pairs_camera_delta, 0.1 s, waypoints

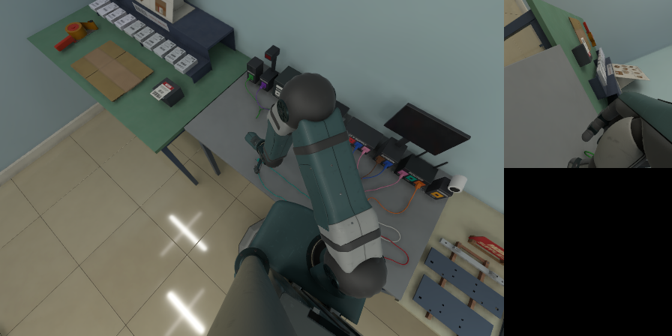R 15 -122 905, 14 -6 99, -69 -72 5, 15, tips 15 25 124, 16 68 125, 7 44 74. Base. Head 31 69. Camera 903, 0 -36 -93

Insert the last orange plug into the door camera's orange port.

position x=+28 y=+1 z=-2 rotation rx=-1.6 ry=-1.8 rz=+8.0 thumb thumb_x=+0 thumb_y=+0 thumb_z=+0 index index_x=+0 index_y=-1 index_z=+0 middle middle_x=+0 middle_y=+0 middle_z=-1 | base forward=+0 left=+0 turn_left=+0.0 | head pan=-0.6 tilt=+0.0
